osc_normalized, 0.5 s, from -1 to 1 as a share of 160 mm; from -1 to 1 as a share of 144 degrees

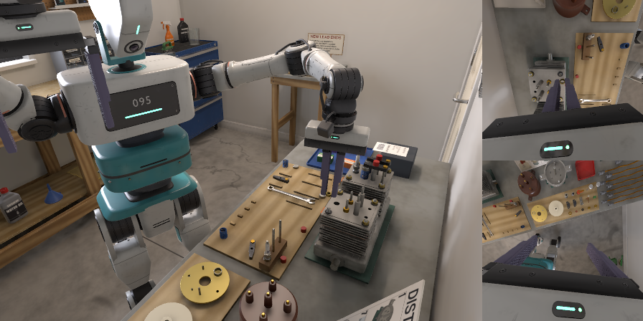R 421 -200 460, 0 0 -100, 0 -100 0, 128. L 544 295 204, -1 0 -100, -84 -54 1, 13. Base. Camera 953 -205 652, -73 46 -50, 55 83 -5

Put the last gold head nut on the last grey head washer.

[0.000, 0.000, 0.000, 0.000, 0.000, 0.000, -1.00, 0.044, -0.025, -0.131, 0.000, 0.000, 0.033, 1.00, 0.000, 0.000, 0.000]
